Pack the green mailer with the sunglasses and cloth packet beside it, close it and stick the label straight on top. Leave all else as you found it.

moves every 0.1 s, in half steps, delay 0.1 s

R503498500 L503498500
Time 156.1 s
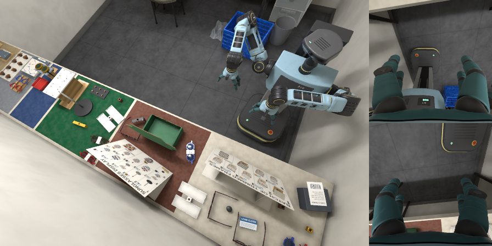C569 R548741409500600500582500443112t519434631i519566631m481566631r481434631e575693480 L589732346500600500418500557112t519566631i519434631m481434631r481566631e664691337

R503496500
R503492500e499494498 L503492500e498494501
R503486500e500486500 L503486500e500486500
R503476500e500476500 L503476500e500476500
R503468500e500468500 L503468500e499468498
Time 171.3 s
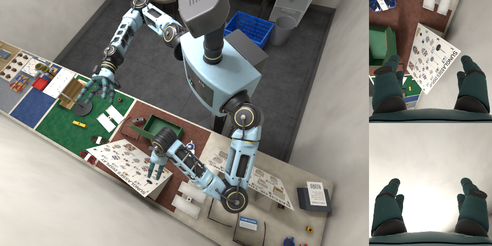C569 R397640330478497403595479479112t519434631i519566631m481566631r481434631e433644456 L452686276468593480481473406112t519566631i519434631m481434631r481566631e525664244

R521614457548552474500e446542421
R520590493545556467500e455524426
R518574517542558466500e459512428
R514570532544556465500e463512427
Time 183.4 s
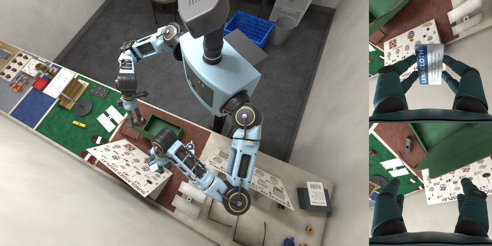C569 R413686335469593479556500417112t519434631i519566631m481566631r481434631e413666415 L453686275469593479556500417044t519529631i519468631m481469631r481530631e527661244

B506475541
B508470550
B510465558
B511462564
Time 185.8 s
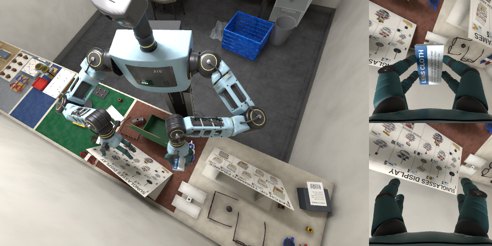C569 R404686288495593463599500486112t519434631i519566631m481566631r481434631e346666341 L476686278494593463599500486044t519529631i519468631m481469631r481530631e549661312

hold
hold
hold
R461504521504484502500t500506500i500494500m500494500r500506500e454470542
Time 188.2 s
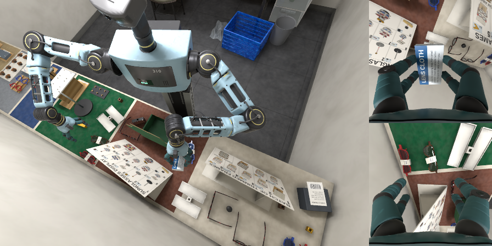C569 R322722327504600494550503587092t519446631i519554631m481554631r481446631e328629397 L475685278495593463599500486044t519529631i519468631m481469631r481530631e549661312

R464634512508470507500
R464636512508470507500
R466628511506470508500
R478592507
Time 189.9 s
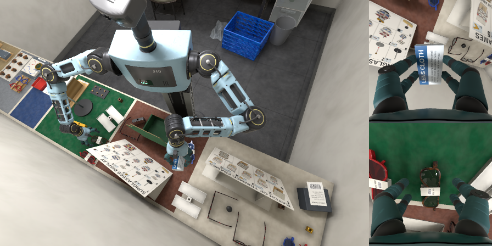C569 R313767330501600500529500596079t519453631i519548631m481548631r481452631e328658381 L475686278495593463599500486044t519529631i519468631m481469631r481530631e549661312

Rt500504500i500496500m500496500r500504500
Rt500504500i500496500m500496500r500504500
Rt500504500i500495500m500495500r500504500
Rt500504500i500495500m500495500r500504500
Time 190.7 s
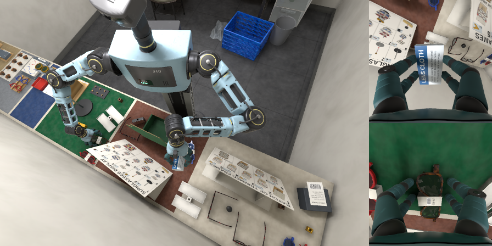C569 R313773330500600500529500596061t519462631i519539631m481539631r481461631e329660380 L475686278495593463599500486044t519529631i519468631m481469631r481530631e549661312

Rt500505500i500495500m500495500r500505500
Rt500505500i500495500m500495500r500505500
Rt500505500i500495500m500495500r500505500
Rt500505500i500495500m500495500r500505500
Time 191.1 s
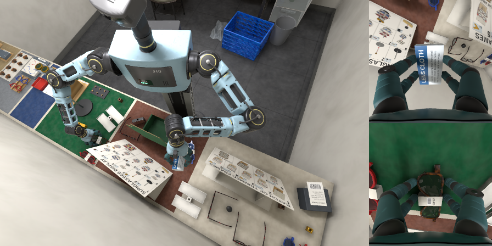C569 R313773330500600500529500596048t519469631i519533631m481533631r481467631e329660380 L475686278495593463599500486044t519529631i519468631m481469631r481530631e549661312

Rt500501500i500499500m500499500r500501500
Rt500504499i500493499m500493499r500506499
Rt500507498i500488498m500488498r500511498
R502488503t500510498i500485497m500485497r500514497
R504470502t500509498r500514497
R501438502
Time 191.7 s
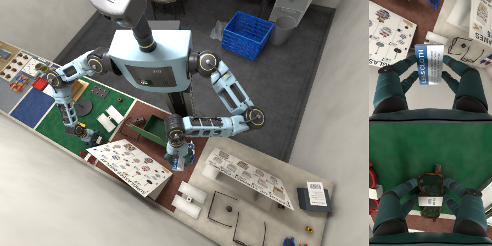C569 R314772330500600500529500596045t519470631i519531631m481531631r481469631e328660380 L475686278495593463599500486044t519529631i519468631m481469631r481530631e549661312

R501406502
R501380502
R504368502497500500500
R506364501493498500500
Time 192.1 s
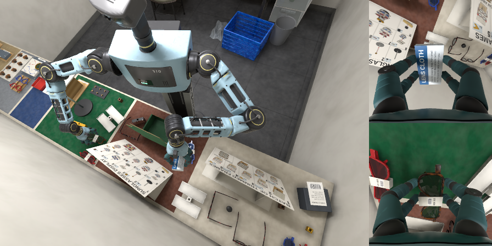C569 R313757330500600499529501596044t519471631i519531631m481531631r481469631e326647386 L475686278495593463599500486044t519529631i519468631m481469631r481530631e549661312

R508364501491496502500
R510362500487494502500
R511362502484492502500e519412558
R513364500482492503500e525420564
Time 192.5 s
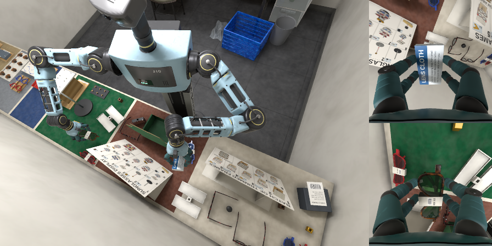C569 R314735330498600493527507596044t519471631i519531631m481531631r481469631e327631395 L475686278495593463599500486044t519529631i519468631m481469631r481530631e549661312

R514366499481492502500
R521372494481492502500
R530380487481492502500
R545392477482492503500
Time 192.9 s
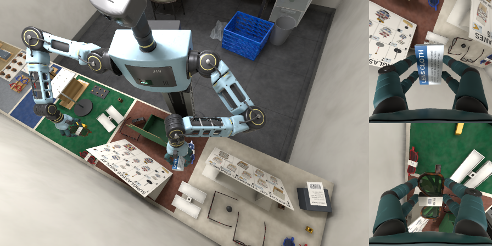C569 R317713329497598483522518596044t519471631i519531631m481531631r481469631e333620405 L475685278495593463599500486044t519529631i519468631m481469631r481530631e549661312

R558404467482494503500
R572416456482494503500
R585430447482492503500
R597438440482492503500
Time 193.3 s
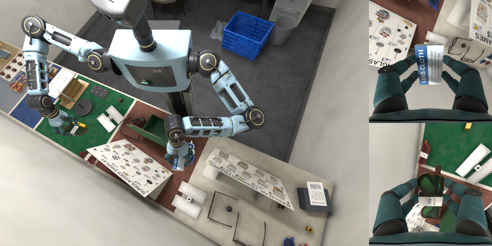C569 R326698323495596473518528594044t519471631i519531631m481531631r481469631e335616408 L475686278495593463599500486044t519529631i519468631m481469631r481530631e549661312

R603444438481492502500
R588456447484494502500
R556472468
R526486485
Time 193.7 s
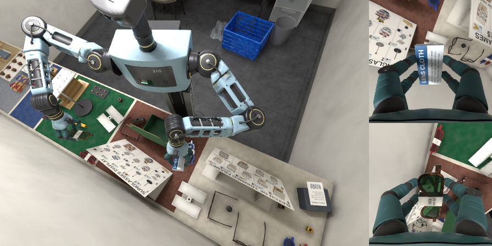C569 R341689313494593464514536592044t519471631i519531631m481531631r481469631e333618405 L475686278495593463599500486044t519529631i519468631m481469631r481530631e549661312

hold
hold
hold
hold
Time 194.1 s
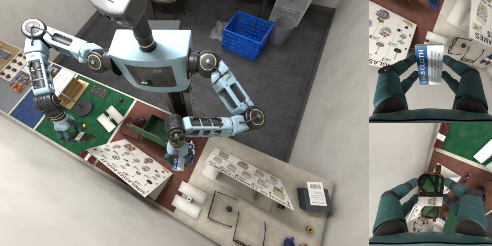C569 R343688311495593463513537592044t519471631i519531631m481531631r481469631e333619405 L475685278495593463599500486044t519529631i519468631m481469631r481530631e549661312

hold
R504500502
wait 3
R502498503 B499500499
B493502494
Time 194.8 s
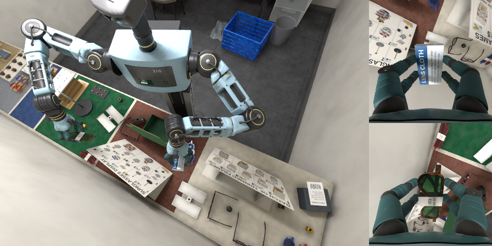C569 R343688311495593463513537592044t519471631i519531631m481531631r481469631e333619405 L475686278495593463599500486044t519529631i519468631m481469631r481530631e549661312

B482506485
B469510474
B458513464
B450516456
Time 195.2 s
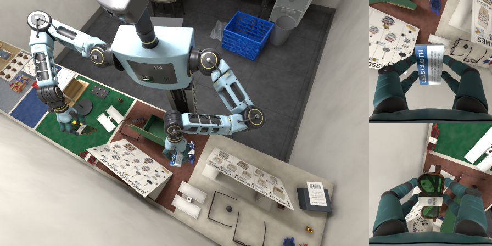C569 R343689331492593464520537591044t519471631i519531631m481531631r481469631e341618427 L472686288492593464598500478044t519529631i519468631m481469631r481530631e549661317

B444519451
B442520450
B443519450
B446518453
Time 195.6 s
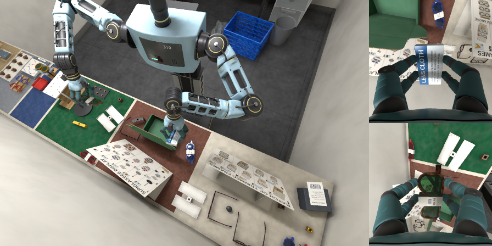C569 R348688373486593465533538586044t519471631i519531631m481531631r481469631e359619466 L470685311486593465593500464044t519529631i519468631m481469631r481530631e549661327

B452516458
B461513466
B472509475
B484505486
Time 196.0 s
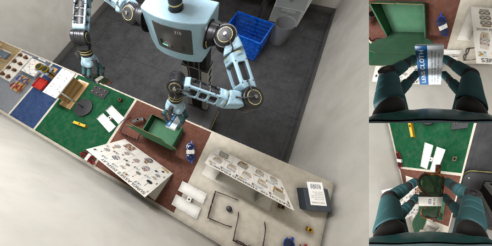C569 R356688402483592466542538582044t519471631i519531631m481531631r481469631e376619492 L470685327483593466589500454044t519529631i519468631m481469631r481530631e550661334

hold
hold
hold
hold
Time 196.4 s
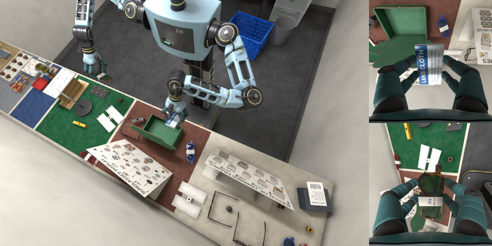C569 R355689402483593467543537582044t519471631i519531631m481531631r481469631e378619494 L469686326483593467588500453044t519529631i519468631m481469631r481530631e550661334

hold
hold
hold
hold
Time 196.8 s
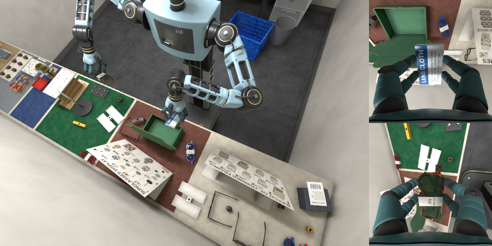C569 R356688403482593467543538582044t519471631i519531631m481531631r481469631e378618494 L470685327482593467588500453044t519529631i519468631m481469631r481530631e550661334

R500500497
hold
hold
hold
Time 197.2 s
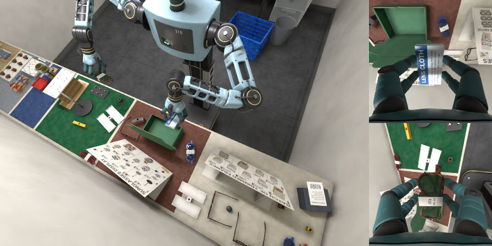C569 R356688402483593467543537582044t519471631i519531631m481531631r481469631e378619494 L469686327483593467588500453044t519529631i519468631m481469631r481530631e550661334

hold
R524518495503500498500 L480534507506500498500
R542538486508500497500 L458568511512500493500
R557552483511500494500 L440596517517500492500
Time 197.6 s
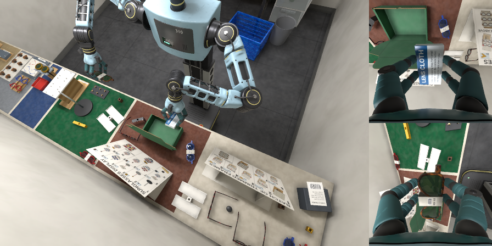C569 R359691402483593468544536583044t519471631i519531631m481531631r481469631e376620493 L467690328484594470588500453044t519529631i519468631m481469631r481530631e547663334

R563558481511500494500 L434604519518500491500
R564558482511500494500 L434608522518500491500
R567556483511500494500 L435608523518500491500
R567556483512500493500 L438608524518500491500
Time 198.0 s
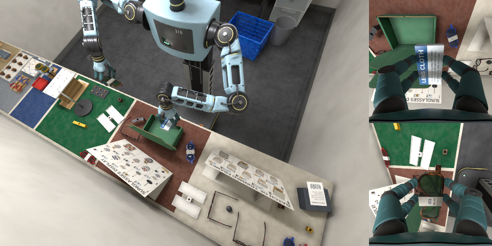C569 R368701399486596475545529585044t519471631i519531631m481531631r481469631e370628486 L456707331490597480589500454044t519529631i519468631m481469631r481530631e536670335

R567558483512500493500 L437608522518500491500
R566558481512500493500 L436608521518500491500
R567558480511500494500 L434608522517500492500
R567558480511500494500 L437608522517500492500
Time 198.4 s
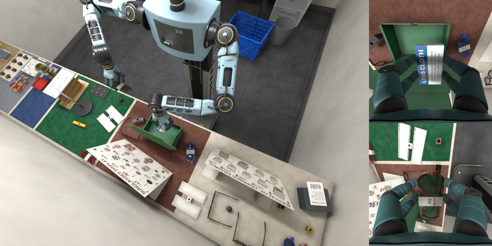C569 R379711395490598482546521586044t519471631i519531631m481531631r481469631e364642478 L445725334496599490589500454044t519529631i519468631m481469631r481530631e524676339

R567558480511500494500 L440608520517500492500
R567558483512500493500 L452612519514500495500
R567558483512498493500 L465616513510500497500
R566558481511498494500 L480622510
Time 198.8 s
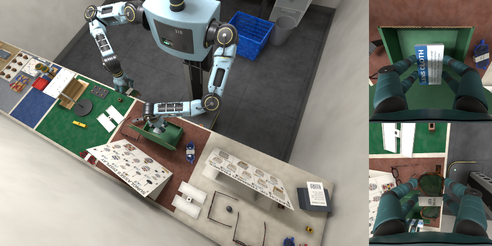C569 R389721392494599488546513588044t519471631i519531631m481531631r481469631e364658469 L436744337500600499589500454044t519529631i519468631m481469631r481530631e512681346

R567558480511500494500 L494624505
R567558480511500494500 L500616503
R568558481512500493500 L503604500
R567558483512500493500 L504584502
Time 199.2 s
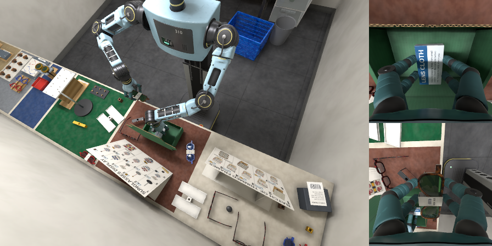C569 R400731389497600495546506588044t519471631i519531631m481531631r481469631e367671460 L434763338500600501589500454044t519529631i519468631m481469631r481530631e506685352

R562554483511500494500 L504562502
R546538488 L504538502
R528520494503500498500
hold
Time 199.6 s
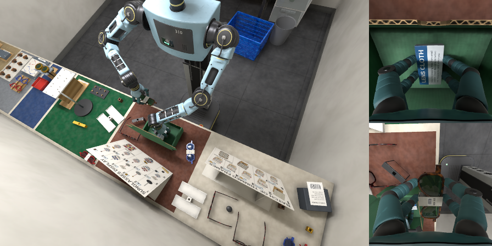C569 R407738387500600500547500589044t519471631i519531631m481531631r481469631e370678454 L435771338500600500589500454044t519529631i519468631m481469631r481530631e503687356

hold
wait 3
L503498500
L506498501
hold
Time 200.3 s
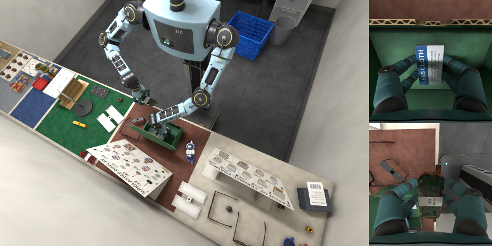C569 R408738386500600500546500589044t519471631i519531631m481531631r481469631e371679453 L435772338500600500589500454044t519529631i519468631m481469631r481530631e503687356

hold
hold
Lt500493499i500511498m500511498r500490498
L503490500t500498499i500504499m500504499r500496499
L503456500t500501500i500499500m500499500r500501500
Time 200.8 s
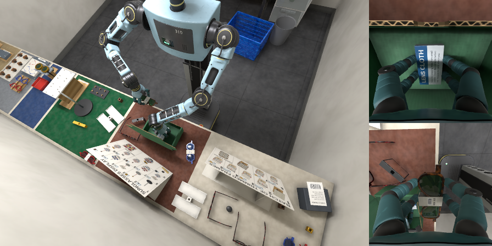C569 R408738386500600500546500589044t519471631i519531631m481531631r481469631e371679453 L435772338500600500589500454045t519529631i519468631m481469631r481530631e504687356

L503418500t500503500i500497500m500497500r500503500e528480464
R503498500 L503390500t500505500i500495500m500495500r500505500e534472455
L507378500500502500500t500507500i500494500m500494500r500506500
L520384497500510503500i500497500m500497500
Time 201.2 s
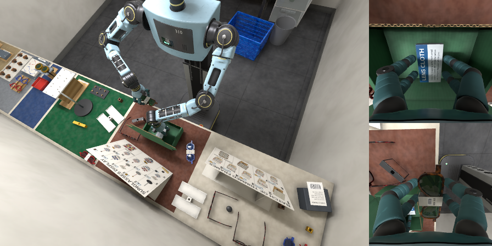C569 R408738386500600500546500589044t519471631i519531631m481531631r481469631e371678453 L435756338499600500589501454055t519534631i519463631m481464631r481535631e509683349

R503498498 L536394491498522507500t500503500i500499500r500502500
R513500478 L560412483495536514500i500501500
R527500452 L581428475494548519500
R541502427 L595438470494556522500
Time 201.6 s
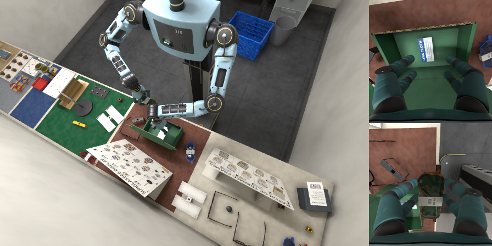C569 R409738385500600500547500589044t519471631i519531631m481531631r481469631e371679452 L441742336494600498582504442059t519537631i519462631m481463631r481537631e518681344

R549502411 L602442466494562525500
R552502402 L603444468492564526500
R552502402 L602446469492564526500
R552502402 L599446469492564526500
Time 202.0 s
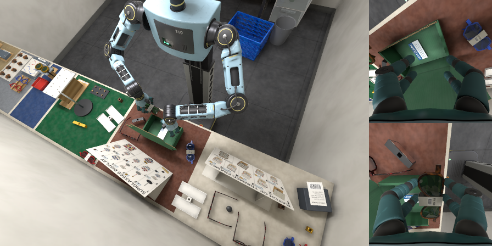C569 R417739368500600501547499589044t519471631i519531631m481531631r481469631e380685434 L458732329477597499553511416058t519537631i519462631m481463631r481537631e547674339

R552502402t500507499i500485496m500485496r500513498 L589448466492564526500
R553502401 L570452460492564526500
R552504402 L548456454492562526500
R543518411 L517462445492562526500
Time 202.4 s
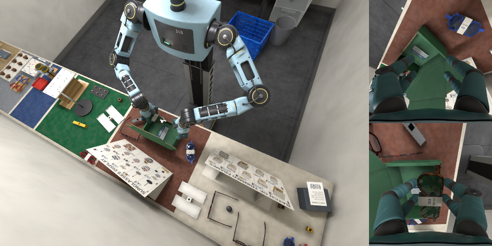C569 R425740351500600501546499589044t519470631i519530631m481530631r481468631e390686419 L470724323464593506517513402058t519537631i519463631m481463631r481537631e564666342

R534538425t500509498i500487497m500487497r500514497 L489468441490562527500
R520570450 L465474436490564527500
R509596471 L450476433490564527500
R500608487 L441476431490564527500
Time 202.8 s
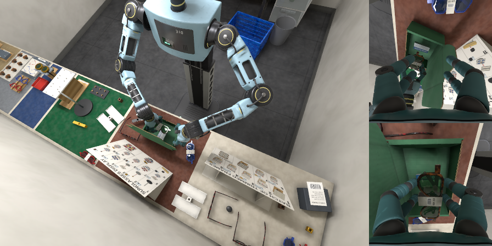C569 R430749341500600501546499589044t519470631i519530631m481530631r481468631e399686410 L467719312454587517480508402058t519537631i519463631m481463631r481537631e559666340

R498604497 L442478436490560527500
R498586501 L457484455493542520500
R497566502
R498540504
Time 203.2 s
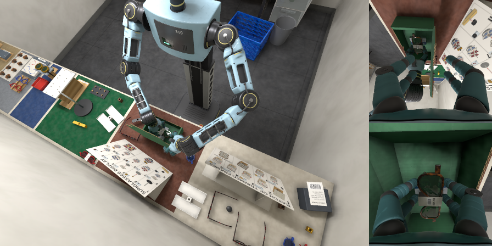C569 R430765339500600501546499589044t519470631i519530631m481530631r481468631e405688409 L459717304449582527454501411058t519537631i519463631m481463631r481537631e548668336

hold
hold
hold
hold
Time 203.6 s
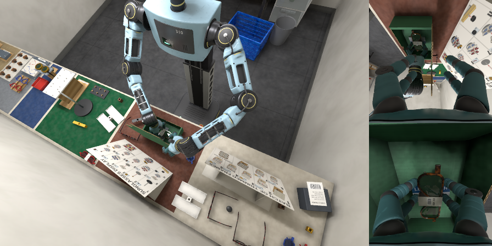C569 R430767340500600500546500589044t519470631i519530631m481530631r481468631e406689409 L459716304449582527454500411058t519537631i519463631m481463631r481537631e547668336

hold
hold
R498498504 L499498506
R496498505
hold
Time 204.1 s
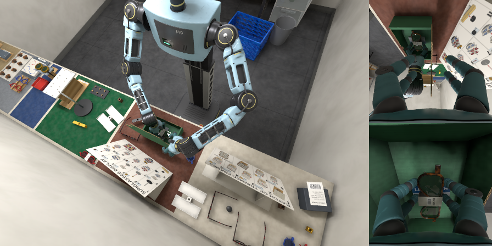C569 R429767340500600500546500589044t519470631i519530631m481530631r481468631e406689409 L459716304449582527454500411058t519537631i519463631m481463631r481537631e547668336

L498498504
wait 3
Rt500504500i500493499m500493499r500507499
Rt501500500i500499500m500500501r500500501
Rt500498500i500502500m500502500r500498500
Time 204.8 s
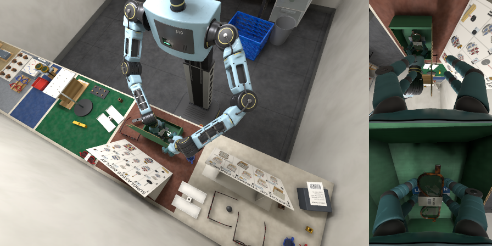C569 R429767340500600500546500589045t519470631i519531631m481531631r481468631e406689409 L458716304449582527454500411058t519537631i519463631m481463631r481537631e547668336

Rt500496500i500504500m500504500r500496500
Rt499494500i500506500m500505499r500495499
hold
R500498503i500503500m500503500r500498500
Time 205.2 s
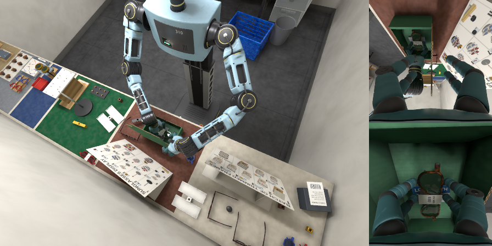C569 R429767340500600500546500589053t519466631i519534631m481534631r481464631e406689409 L458716304449582527454500411058t519537631i519463631m481463631r481537631e547668336

Rt500499500i500501500
R500482503r500501500
R500456503r500501500
R500426503
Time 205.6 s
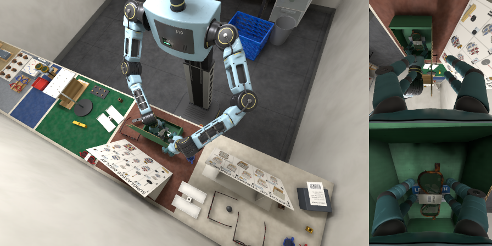C569 R429766340500600500546500589058t518463631i519537631m481537631r481463631e404689410 L458716304449582527454500411058t519537631i519463631m481463631r481537631e547668336

R500406503
R503396500495500504500
R508390497488500507500
R512386493478500511500
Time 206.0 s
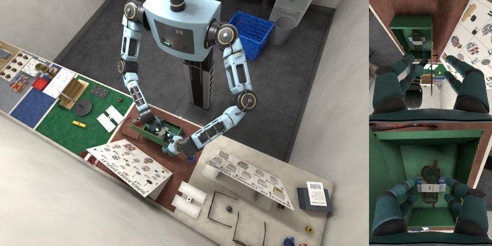C569 R429751340499600498546502589058t518463631i519537631m481537631r481463631e399686411 L458716304449582527454500411058t519537631i519463631m481463631r481537631e547668336

R517384492472500513500
R518382491471500514500
R521382492469500515500
R517402492474500515500
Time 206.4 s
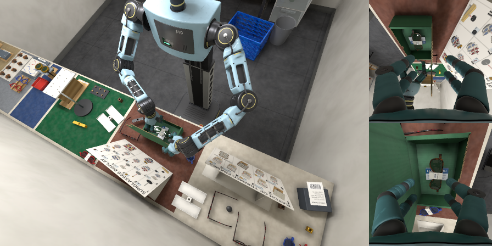C569 R432732338492598483546519587058t518463631i519537631m481537631r481463631e394683411 L458716304449582527454500411058t519537631i519463631m481463631r481537631e547668336

R512438496
hold
hold
R500496503
